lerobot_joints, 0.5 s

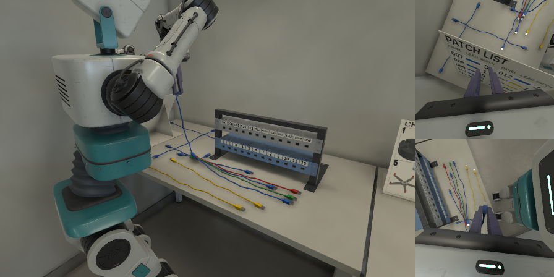R joints 132 -8 -100 78 -44 107 5, 317 26 375, -8 -36 -93, -97 24 -1, 13. L joints 138 91 -122 88 -77 93 135, 414 525 269, 24 -24 -94, -70 -71 0, 23. Torso joints 348. Base. Camera -152 -754 530, 58 73 -36, 78 -62 0
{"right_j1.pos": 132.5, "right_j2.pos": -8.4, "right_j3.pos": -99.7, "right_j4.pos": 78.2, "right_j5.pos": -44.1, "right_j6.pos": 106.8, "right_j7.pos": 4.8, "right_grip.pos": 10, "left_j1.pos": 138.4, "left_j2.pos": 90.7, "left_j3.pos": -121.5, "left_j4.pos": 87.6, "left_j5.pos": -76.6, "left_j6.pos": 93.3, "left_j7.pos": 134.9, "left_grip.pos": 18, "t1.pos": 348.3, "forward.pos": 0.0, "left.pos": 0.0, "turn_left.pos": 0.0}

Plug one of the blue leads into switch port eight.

{"right_j1.pos": 133.8, "right_j2.pos": 0.7, "right_j3.pos": -101.5, "right_j4.pos": 94.0, "right_j5.pos": -59.3, "right_j6.pos": 101.7, "right_j7.pos": -30.3, "right_grip.pos": 0, "left_j1.pos": 138.5, "left_j2.pos": 90.7, "left_j3.pos": -121.4, "left_j4.pos": 87.6, "left_j5.pos": -76.6, "left_j6.pos": 93.4, "left_j7.pos": 134.9, "left_grip.pos": 18, "t1.pos": 347.1, "forward.pos": -0.1, "left.pos": 0.0, "turn_left.pos": 0.0}
